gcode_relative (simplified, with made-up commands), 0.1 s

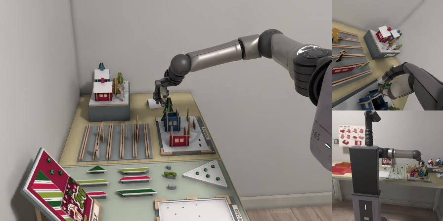R 406 -557 122, 3 -3 -100, 40 -92 4, 14, tips 13 26 104, 20 53 105, 5 53 105, -9 34 55. Base. Camera 511 542 614, -10 -90 -43, -99 11 1

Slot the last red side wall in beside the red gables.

G91 G1 X5.7 Y2.6 Z-3.0 A0.2 B0.1 C3.9 S14.4
